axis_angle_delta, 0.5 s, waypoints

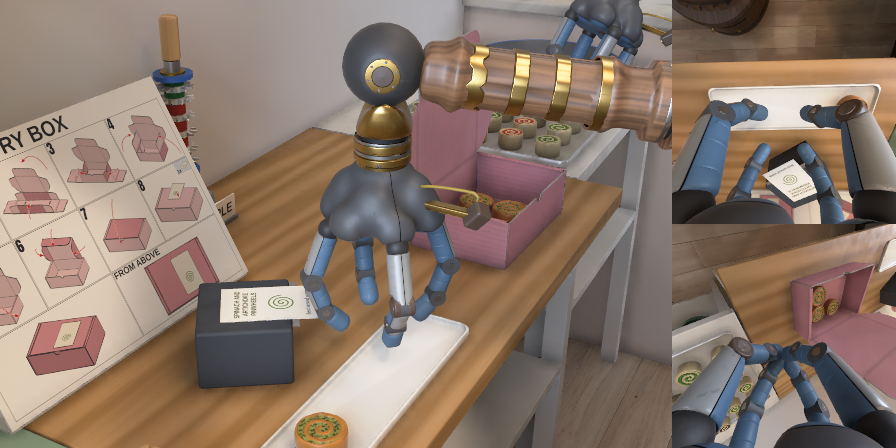R 584 -304 157, 29 46 -84, 78 39 49, 7, tips 0 -15 176, 8 -1 175, -1 11 175, -8 -2 175. L 576 373 97, 0 -1 -100, -69 72 -1, 69, tips 0 44 179, 45 0 179, 0 -45 179, -44 0 178. Base. Camera 158 1192 647, 45 -78 -43, -87 -50 -1

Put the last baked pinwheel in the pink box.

right position: 0.0 0.0 0.0; gripper: 0.0; thumb: 0.0 0.7 -0.4; index: -1.0 0.0 -0.7; middle: 0.0 -1.0 -0.7; ring: 1.0 0.0 -0.7
left position: -0.5 11.9 -1.6; rotation: 0.14 -0.84 0.53 2.5; gripper: 7.0; thumb: 0.0 0.0 0.0; index: 0.0 0.0 0.0; middle: 0.0 0.0 0.0; ring: 0.0 0.0 0.0
base: 0.0 0.0 0.0
